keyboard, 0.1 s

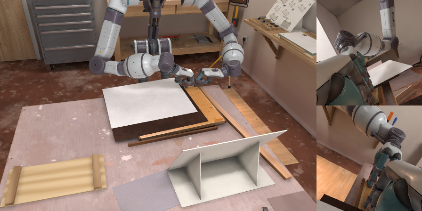R 187 869 1450, 10 99 14, 97 -13 20, 0, tips 29 54 100, 25 62 154, 9 54 93. L 260 873 1474, -59 80 -9, 77 59 26, 0, tips 30 -55 100, 26 -60 154, 9 -54 93. Base. Camera 1678, 1 57 82, 100 -2 0

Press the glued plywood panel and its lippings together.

R> a1 f1 w1 L> a1 f1
